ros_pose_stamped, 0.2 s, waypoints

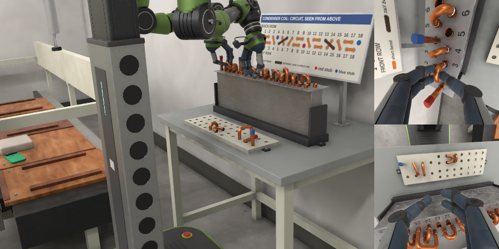R 357 -96 253, 1 19 -98, -1 98 19, 17, tips 0 -18 146, 12 17 147, -12 17 146. L 468 243 245, 54 2 -84, -84 0 -54, 7, tips 0 12 145, 12 -11 146, -12 -11 146. Base. Camera -520 -1291 522, 43 86 -29, 88 -46 -7
right_pose: {position: {x: 0.3570, y: -0.0957, z: 0.2529}, orientation: {x: -0.003, y: 0.996, z: 0.093, w: 0.004}}
right_gripper: {position: 0.0173}
right_thumb: {thumb_x: 0.0000, thumb_y: -0.0177, thumb_z: 0.1457}
right_index: {index_x: 0.0115, index_y: 0.0168, index_z: 0.1469}
right_middle: {middle_x: -0.0115, middle_y: 0.0165, middle_z: 0.1464}
left_pose: {position: {x: 0.4685, y: 0.2426, z: 0.2447}, orientation: {x: -0.680, y: 0.676, z: -0.193, w: 0.207}}
left_gripper: {position: 0.0066}
left_thumb: {thumb_x: 0.0000, thumb_y: 0.0124, thumb_z: 0.1449}
left_index: {index_x: 0.0115, index_y: -0.0113, index_z: 0.1463}
left_middle: {middle_x: -0.0115, middle_y: -0.0113, middle_z: 0.1464}
base: {forward: 0.0000, left: 0.0000, turn_left: 0.000}

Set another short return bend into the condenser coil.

right_pose: {position: {x: 0.3568, y: -0.0955, z: 0.2529}, orientation: {x: -0.003, y: 0.996, z: 0.093, w: 0.005}}
right_thumb: {thumb_x: 0.0000, thumb_y: -0.0176, thumb_z: 0.1459}
right_index: {index_x: 0.0115, index_y: 0.0166, index_z: 0.1470}
right_middle: {middle_x: -0.0115, middle_y: 0.0173, middle_z: 0.1471}
left_pose: {position: {x: 0.4685, y: 0.2425, z: 0.2380}, orientation: {x: -0.680, y: 0.676, z: -0.193, w: 0.207}}
left_gripper: {position: 0.0000}
left_thumb: {thumb_x: 0.0000, thumb_y: 0.0043, thumb_z: 0.1418}
left_index: {index_x: 0.0115, index_y: -0.0039, index_z: 0.1431}
left_middle: {middle_x: -0.0115, middle_y: -0.0044, middle_z: 0.1433}
base: {forward: 0.0000, left: -0.0001, turn_left: 0.000}
